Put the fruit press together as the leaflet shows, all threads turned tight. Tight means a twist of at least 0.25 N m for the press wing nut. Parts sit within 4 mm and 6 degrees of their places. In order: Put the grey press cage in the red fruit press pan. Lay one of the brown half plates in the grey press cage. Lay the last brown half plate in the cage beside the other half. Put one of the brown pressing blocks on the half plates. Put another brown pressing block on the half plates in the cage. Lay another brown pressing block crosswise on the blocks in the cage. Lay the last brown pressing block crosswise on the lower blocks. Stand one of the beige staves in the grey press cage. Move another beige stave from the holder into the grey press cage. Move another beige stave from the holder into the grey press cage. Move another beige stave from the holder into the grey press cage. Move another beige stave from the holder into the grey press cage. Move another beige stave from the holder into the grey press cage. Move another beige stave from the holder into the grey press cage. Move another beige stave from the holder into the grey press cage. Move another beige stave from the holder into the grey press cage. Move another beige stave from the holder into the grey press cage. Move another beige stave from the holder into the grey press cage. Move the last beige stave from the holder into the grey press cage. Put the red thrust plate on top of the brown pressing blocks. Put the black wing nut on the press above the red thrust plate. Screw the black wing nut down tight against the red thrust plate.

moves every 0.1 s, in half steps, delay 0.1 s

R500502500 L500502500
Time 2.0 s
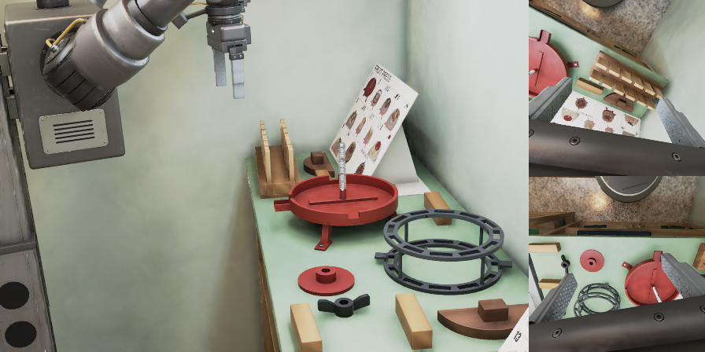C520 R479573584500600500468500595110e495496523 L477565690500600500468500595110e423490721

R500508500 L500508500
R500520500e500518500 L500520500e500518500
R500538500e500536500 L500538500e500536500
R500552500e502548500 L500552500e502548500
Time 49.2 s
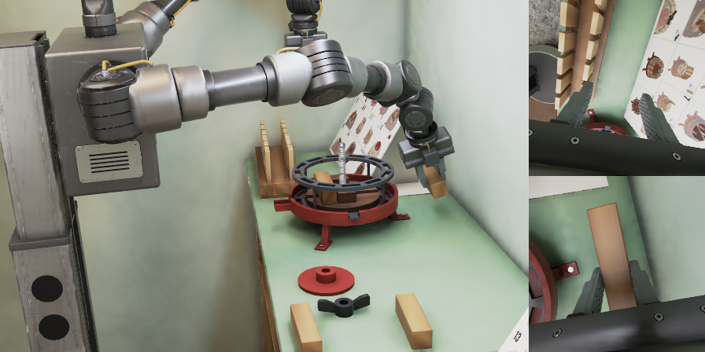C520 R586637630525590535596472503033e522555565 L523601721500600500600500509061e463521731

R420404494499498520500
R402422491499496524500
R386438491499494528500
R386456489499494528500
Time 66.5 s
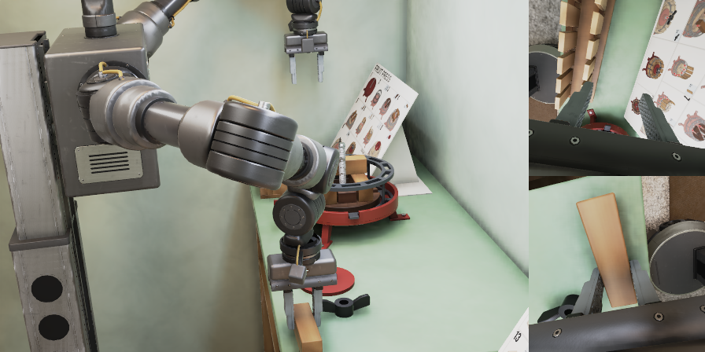C520 R507662515500600500401500489033e491564464 L523600721501600500600500509061e463521731

R500502500500500500500
R500498500
R502476504500498500500
R502450512500496500500
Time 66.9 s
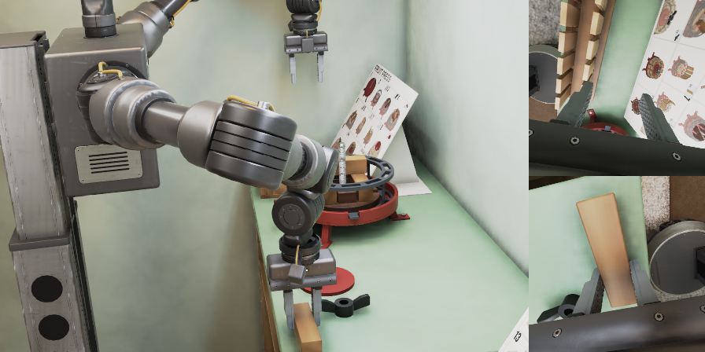C520 R507661515500600500401500489033e491563464 L523601721500600500600500509061e463521731

R507432532500492500500
R512428556500484500500
R522438587498474500500
R527450607498464500500
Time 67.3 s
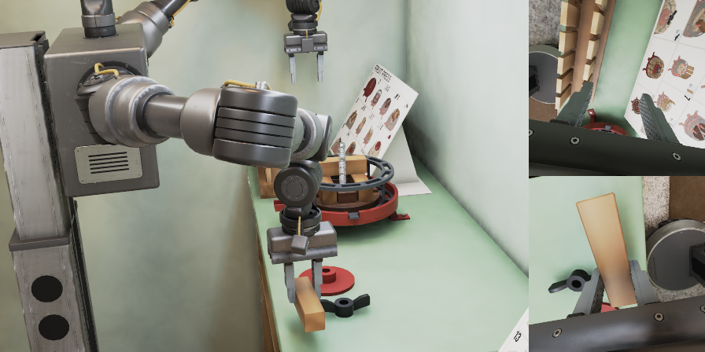C520 R509648523501600501402501480033e498554471 L523600721501600500600500509061e463521731

R531456619500454502500
R529456619500448502500e571452612
R527456617500444500500e559452612
R527458615502442498500e545454611
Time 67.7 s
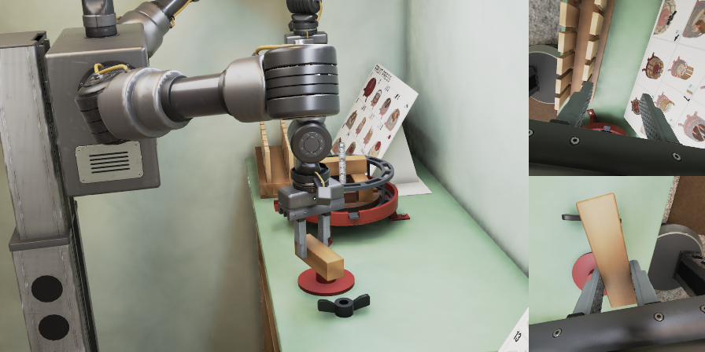C520 R515638547500600499414499449033e513545494 L524601721500600500600500509061e463521731

R529458615502440500500
R529456617500440500500
R529456619500438500500
R529456619500440500500
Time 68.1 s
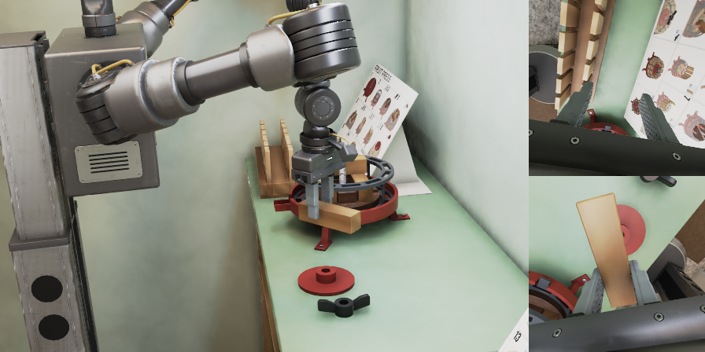C520 R520629571500600499442499418033e519537517 L523601721500600500600500509061e463521731

R529456617502442500500
R527458615502444498500e497464608
R529458617502448498500e489464612
R529458615500452498500
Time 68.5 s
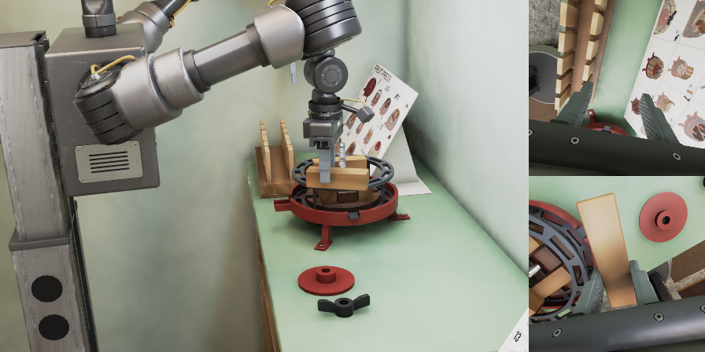C520 R526620595500600500480500402033e519530540 L523601721500600500600500509061e463521731

R525464605500462500500
R521478589502472498500
R516512560502482498500
R509546534500490498500
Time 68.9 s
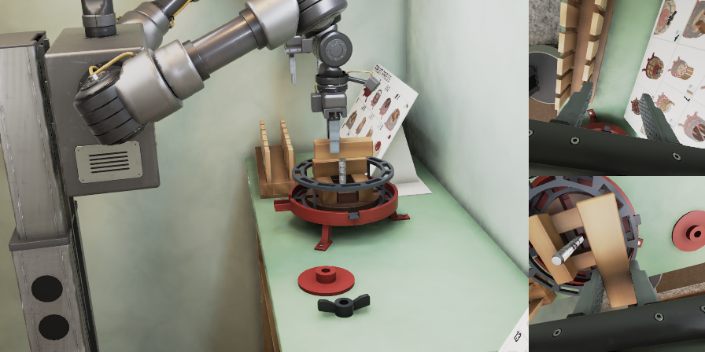C520 R531614615500600500505500400033e516528558 L523601721501600500600500509061e463521731

R504562512
R502558502
R500536498502500500500
hold
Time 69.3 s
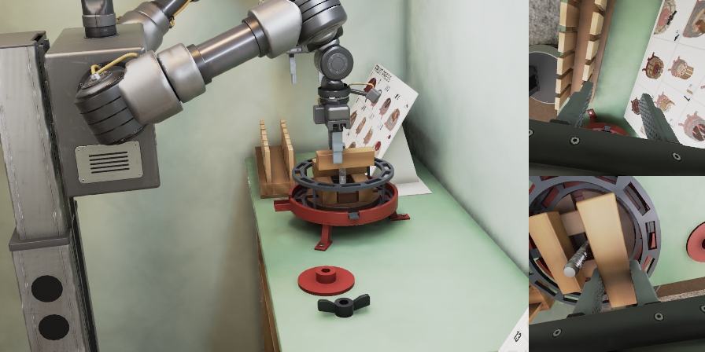C520 R532625618500600500508500400033e518536562 L524601721500600500600500509061e463521731

hold
hold
hold
R502508506
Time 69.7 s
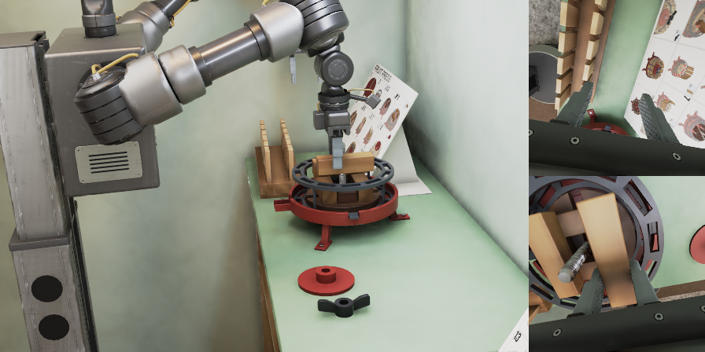C520 R532625618500600500508500400033e518536561 L523601721500600500600500509061e463521731

R502514510
R500522508
R500526504
R500536500
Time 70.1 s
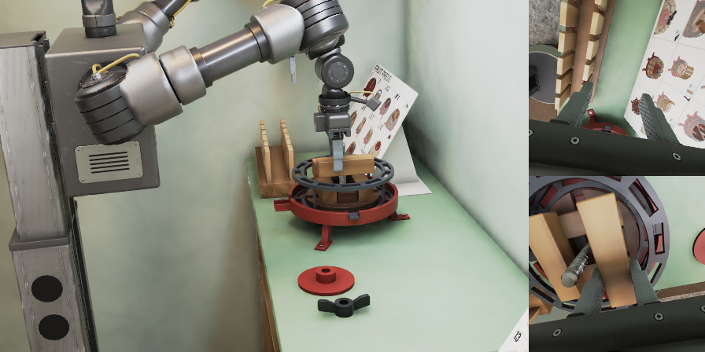C520 R532628620500600500508500400033e519538563 L523601721500600500600500509061e463521731

R500538498
R498526498
hold
hold
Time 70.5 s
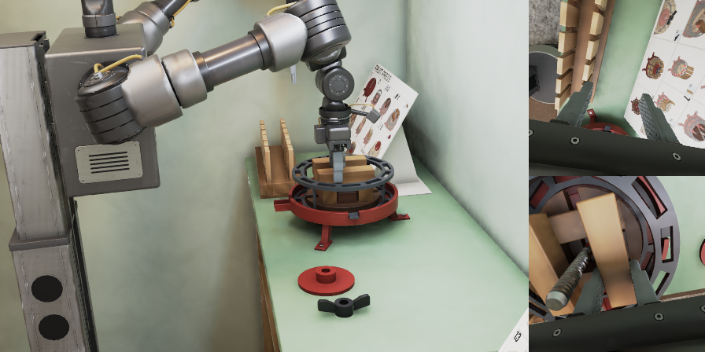C520 R532634619500600500508500400033e520542563 L524601721500600500600500509061e463521731

R500502500500500500510
R500502500500500500506
hold
hold
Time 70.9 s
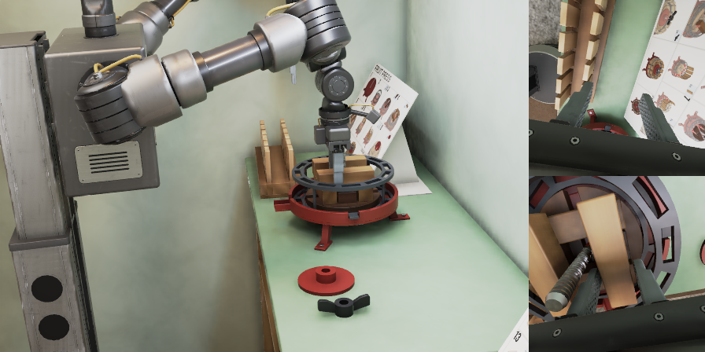C520 R532634620500600500508500400039e520542564 L523601721500600500600500509061e463521731

R500496500 L498502498500504500472
R500474498 L494512486500522500500
R500446498e488456494 L489522472500544500500
R500418498 L485530462500570500500
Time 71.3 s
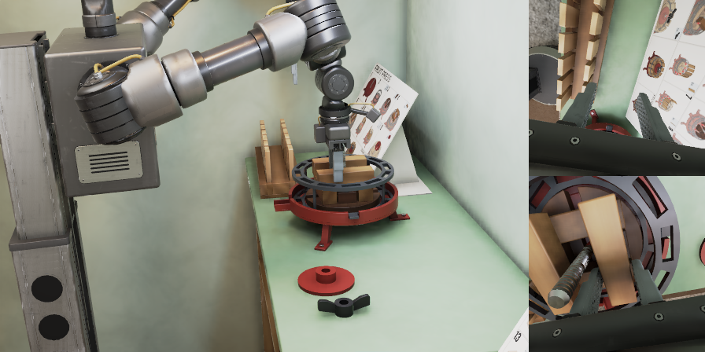C520 R532630620500600500508500400039e519538563 L523602719500600500600500498038e463521731

R498404494500500500521 L483532460500588500500
R497416474 L483534458500598500500
R496446446 L485532462500598500500
R495470410e499464412 L487530462500598500500e506510502
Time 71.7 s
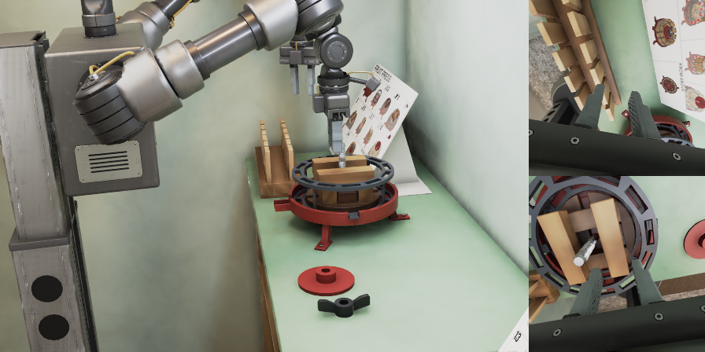C520 R532613616500600500508500400047e516527556 L519609711500600500581500441033e464522731

R493480384e493456390 L487528464500600500500
R490486372e490464378 L485526464500600500500e510518504
R486486370e486476376 L485524466500600500500e510518504
R488486370e482486375 L487526468500600500500e510512498
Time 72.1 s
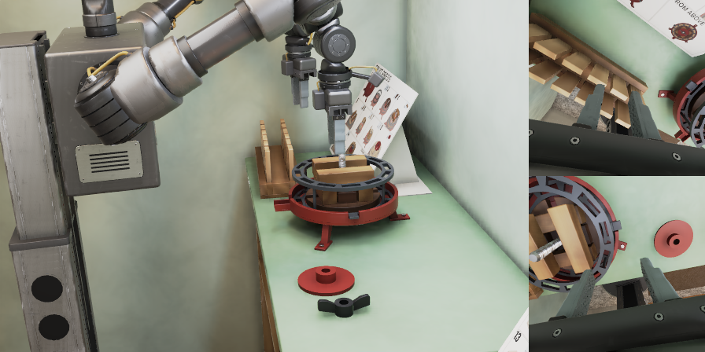C520 R530609593500600501508501400060e514520532 L517614704500600500523500403033e465525732

R490486372e473490377 L489528470500600500500e512514498
R490486370e465494379 L487528468500600500500e514518500
R488486370e457496379 L487528466500600500500
R488484370e451500385 L485528464498600500500
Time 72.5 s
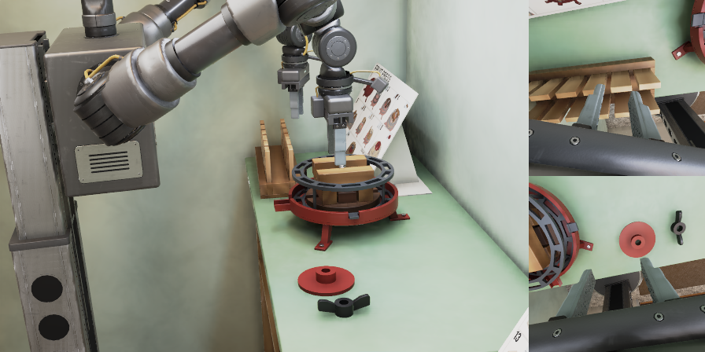C520 R528605567500600501508501400060e507518507 L514619698500600501454500411033e468528731

R488486370e445506390 L483530463498600500500
R490486374e435496402 L483532460500598500500e520526495
R491488382e432494414 L483534460500594500500
R493490404e444500432 L485532462500578500500
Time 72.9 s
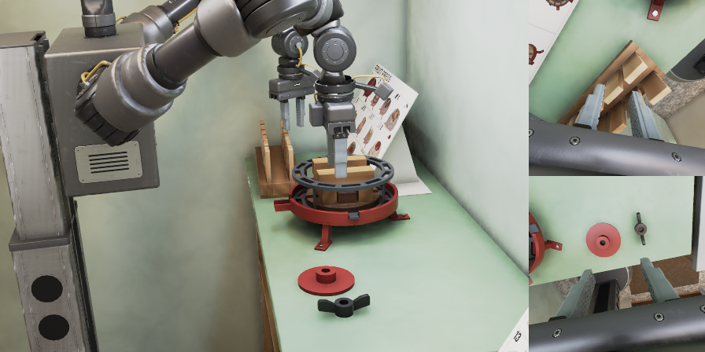C520 R525602538500600501508501400060e494518486 L511626688500600500405500470033e472531729

R494494432 L487526470500554500500
R497496462 L493516482500530500500
L498508494
hold
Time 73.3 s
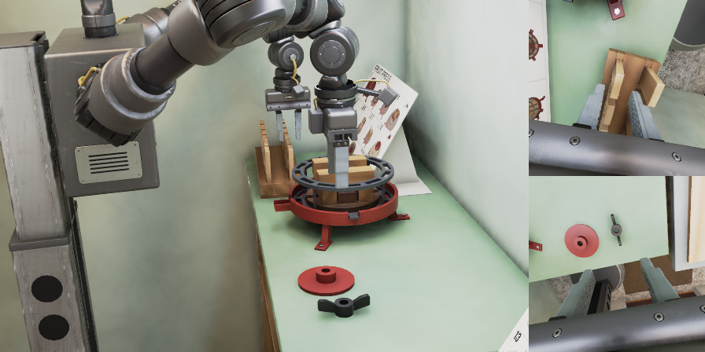C520 R524601528500600501508501400060e489520479 L509629684500600500400500496033e475532727

L500502502
hold
L500516500
L500542500
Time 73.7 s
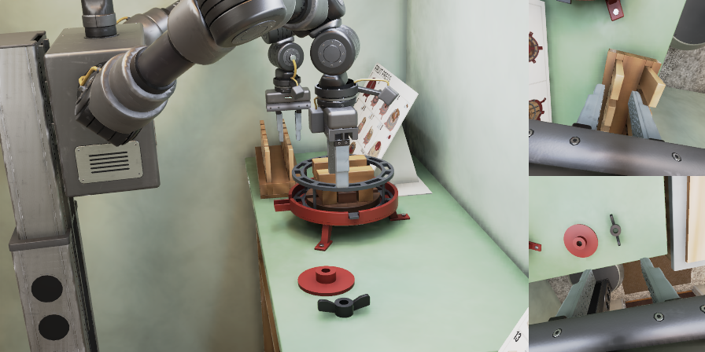C520 R524601529500600500508500400060e489519479 L509630684500600500400500496033e475533727

L500560502
L500562504
L498544502500500500468
L498522500
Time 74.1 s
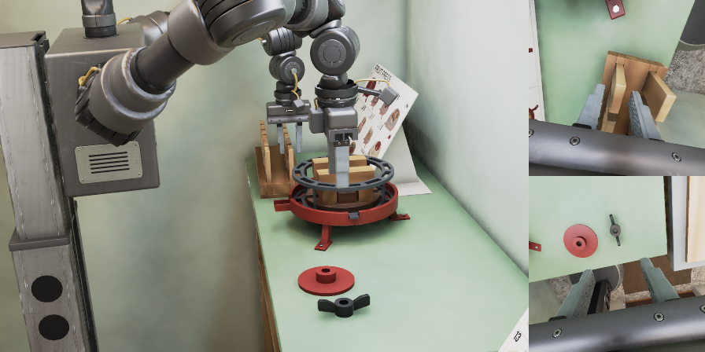C520 R525601529500600500508500400060e489519479 L509641685500600500400500496033e478541727

hold
hold
hold
hold
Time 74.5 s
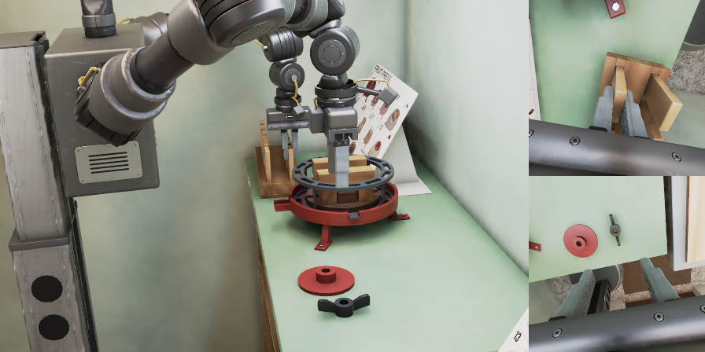C520 R524601529500600500508500400060e489519480 L509642685500600500400500496011e479541727

L500486500
L500460500
L500428500
L498398500e466430499
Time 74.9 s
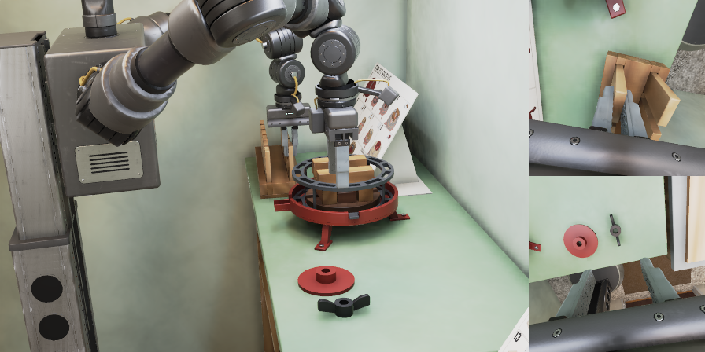C520 R525601529500600500508500400060e489519480 L509637685500600500400500496011e476536728

R498502500 L500384498e462422495
L502388492500498500500e466428489
L509408472500490502500e487442474
L522432443500478502500e513454450
